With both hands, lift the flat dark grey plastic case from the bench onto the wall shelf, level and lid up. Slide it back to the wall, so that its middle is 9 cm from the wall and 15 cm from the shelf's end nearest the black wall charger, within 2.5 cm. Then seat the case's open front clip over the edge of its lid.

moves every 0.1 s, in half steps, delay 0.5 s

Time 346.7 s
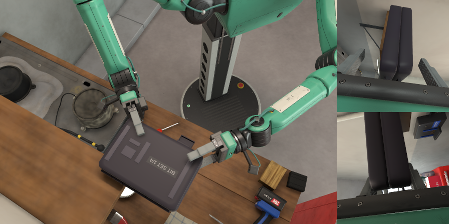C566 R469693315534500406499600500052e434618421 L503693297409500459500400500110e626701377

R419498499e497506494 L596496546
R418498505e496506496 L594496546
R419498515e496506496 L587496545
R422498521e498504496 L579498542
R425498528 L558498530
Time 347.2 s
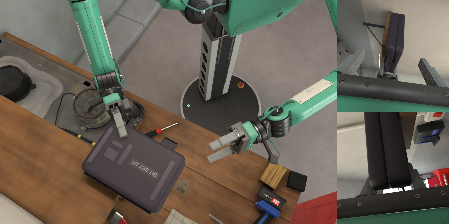C566 R453693314534500406499600500052e434618421 L521694305409500459500400500110e650698379

R427498534 L536498520
R432498536 L515496510
R441498535 L505498506500500502500
R459498527
R476498519
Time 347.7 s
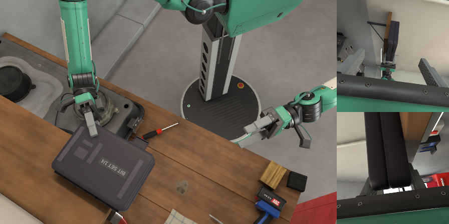C566 R432693317534500406499600500052e434618421 L543694315409500459499400500110e672696386

R491498511
hold
hold
hold
hold
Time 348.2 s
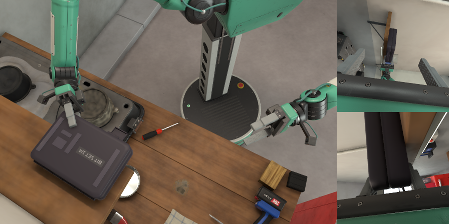C566 R418693324533500406499600500052e433619423 L545694316409500459500400500110e674698388

hold
L501496506
hold
hold
hold
R500500504500500498522
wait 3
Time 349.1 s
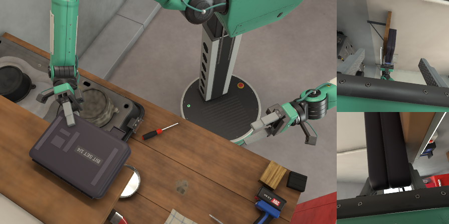C566 R418693324533500406499600500052e433619423 L545693316409500459500400500110e674697388

R505496508
R511496513
R521496524500502500500
R532498533
R542496534502502502500
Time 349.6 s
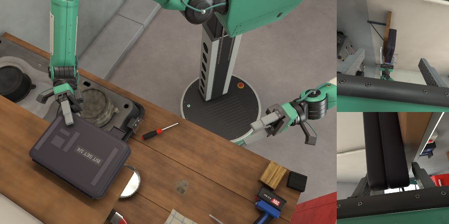C566 R418694324533500406500600500074e433619423 L545693316409500459500400500110e674697388

R549494527502504502500
R554492514502506502500
R555494504504506502500e519480504
R546494501504506500500e516482500
R534496500502506500500
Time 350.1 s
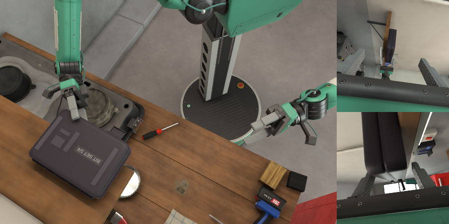C566 R424694330532500405500600500074e435616426 L545693316409500459500400500110e674698388

R518494502
R507496505
R502498504500500500500
R502498504
hold
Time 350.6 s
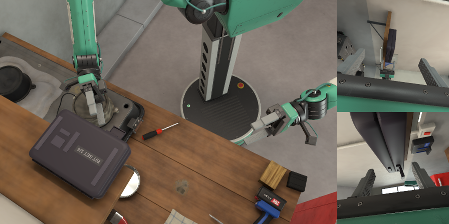C566 R437693331526503403499600503074e440611429 L545693316409500459500400500110e674698388

hold
hold
hold
hold
R502498502500502500460
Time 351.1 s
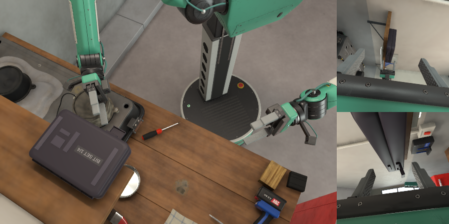C566 R437693331525503403499600503074e440610429 L545693316409500459500400500110e674697388

R502498498502502502460
R503500494504504502460
R503502490504506502460
R503502490504508502467
R501504488506508501500
R498502482506510501500
R493502475506514501500
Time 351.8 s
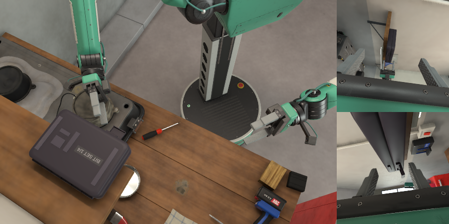C566 R437693330524505403499600505033e441610429 L545693316409500459500400500110e674697388

R484500462506520499500
R474500451508528499500
R468500443508532499500e509496455
R468500443508532501500
R468498443506532501500
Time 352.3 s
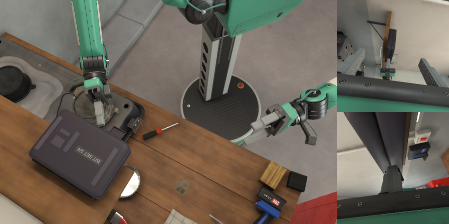C566 R437694325516510402498600510000e441609427 L545693316409500459500400500110e674697388

R468496445506532499500e512500448
R471496453506528499500e504506459
R474496461504520500500e504508461
R478496468502510500500e502508466
R483496474500504500500e497512474
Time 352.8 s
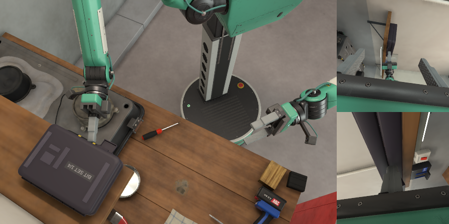C566 R430694311490517402502599517000e444608415 L545693316409500459500400500110e674697388

R488496481
R493496489
R500496502
R508496513
R522498532e500494516
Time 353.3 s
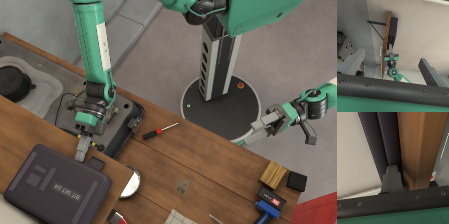C566 R423694299473521406506598520000e445609407 L545693316409500459500400500110e674697388

R533498547e490498535
R542494550500498500500e490500537
R547496541500494500500e488504534
R550498515500490500500e478516523
R549502491500486500500e477522507
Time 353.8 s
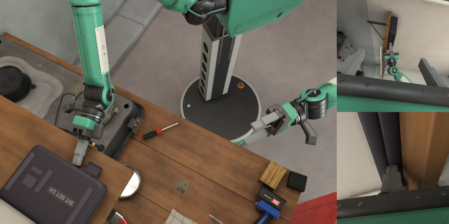C566 R422694298473521406506598520000e445609408 L545694316409500459500400500110e674697388

R538502484500488500500
R527500491500492500500
R516498498
hold
hold
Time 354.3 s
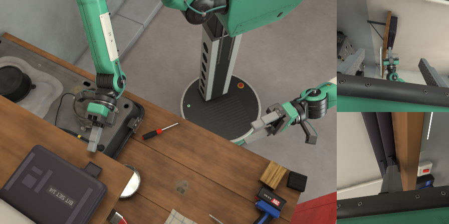C566 R434694306477521405505598520000e441610417 L545693316409500459500400500110e674697388

hold
hold
R500498502
R500498504
R500498504
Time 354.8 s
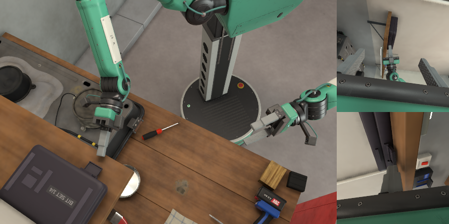C566 R439695304482521404504598521000e441611416 L545693316409500459500400500110e674697388

hold
hold
hold
R501500490
R499504476
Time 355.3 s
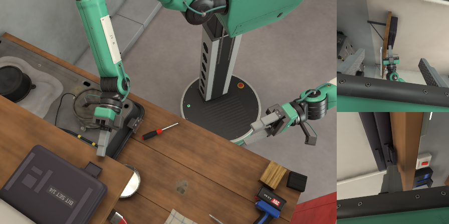C566 R439695303482521404504598521000e441611416 L545693316409500459500400500110e674697388

R495504472
R492502479
R491498489
R496492496
R494484497496502500500
R496474496490502503500
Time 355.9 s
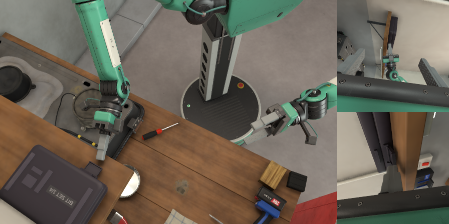C566 R438696299482521404504598521000e440613412 L545693316409500459500400500110e674697388

R493470495488504503500
R493470493486504504500
R491472489484504504500
R493478491484504504500
R501490506488504501500 L500498502
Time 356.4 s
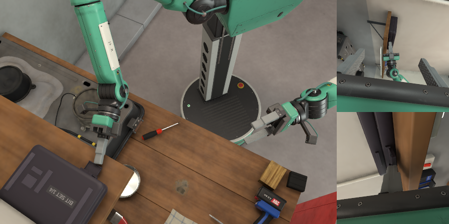C566 R437693297482517403503598517000e439613412 L545693316409500459500400500110e674697388

R510502521490504501500
R510512521
R505516511
R498510496
R490500483
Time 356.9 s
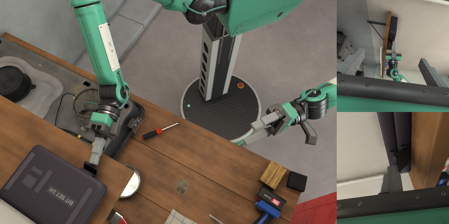C566 R436688296478506403501600506000e438615412 L545693316409500459500400500110e674697387

R488492479
R488490481500500500500
R485494477
R487498477
R488500481
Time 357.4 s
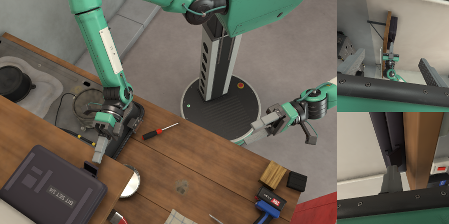C566 R436691296477503403501600503000e436618410 L545693316409500459500400500110e674697388

R485500475
hold
R488502483
R498502498
R510500519
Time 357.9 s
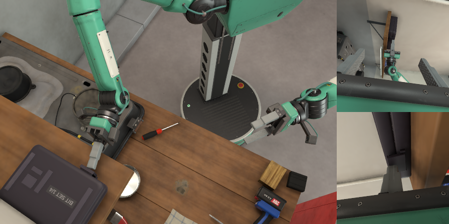C566 R434689293477503403501600503000e435619408 L545693317409499459500400501110e674697388

R522498538
R528488551
R523484542
hold
hold
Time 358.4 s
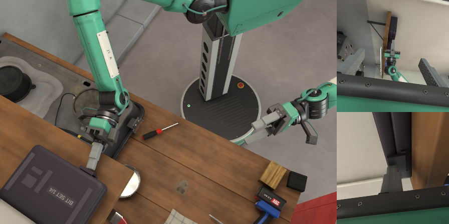C566 R435690293477504403501600504000e436618409 L545694315409500459500400500110e674698388

R498502498
R498500500500500500540
R500492516500496500540
R500484534500490500540
R496474559500480500540
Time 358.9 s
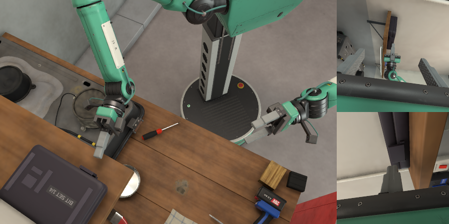C566 R439689300477503403501600503000e438615413 L545693316409500459500400500110e674697388

R492466577500472500540
R490464588500468500540
R489468586502470500522
R491478563502478500500
R496486539502486500500
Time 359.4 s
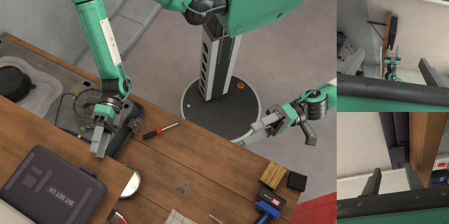C566 R438686306485504401501600504069e438613421 L545693316409500459500400500110e674697388

R500494516
R503496506500498500500
hold
hold
R501496506
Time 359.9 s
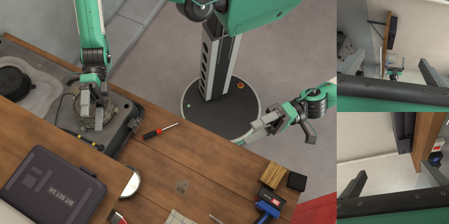C566 R435680324507505400500600505110e439613446 L545693316409500459500400500110e674698388

hold
R502496504
R502496504
hold
hold
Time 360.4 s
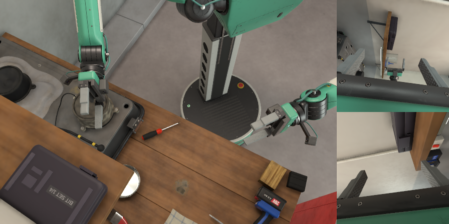C566 R435680324508505400500600505110e440612447 L545693316409500459500400500110e674697388

hold
hold
hold
hold
hold
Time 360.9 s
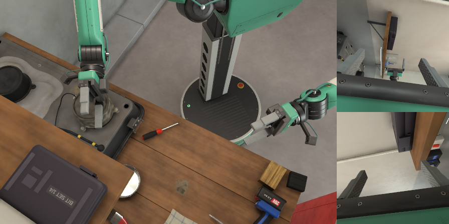C566 R435680324508505400500600505110e440612447 L545693316409500459500400500110e674697388

hold
hold
hold
hold
hold
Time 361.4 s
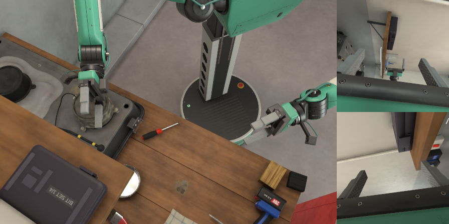C566 R435680324508505400500600505110e440612447 L545693316409500459500400500110e674697388

done
